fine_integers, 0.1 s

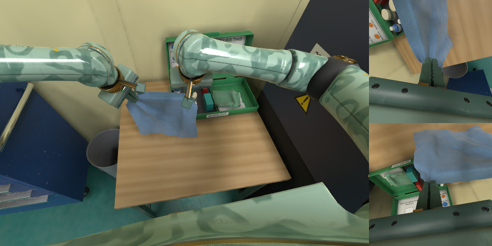R 489 -107 281, 37 -5 -93, 12 99 0, 2. L 517 78 260, 33 -21 -92, -65 65 -39, 2. Base. Head -11 56. Camera 105 -14 686, 55 -11 -83, -20 -98 0
48883,-10736,28085,1593,27590,-360,218,51715,7825,26042,-11222,26414,-4856,166,0,0,0,-1993,9804

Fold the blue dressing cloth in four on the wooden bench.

48143,-10678,27538,1599,27682,-344,451,51354,7804,24990,-11336,26358,-4837,420,-13,10,5,-1977,9802
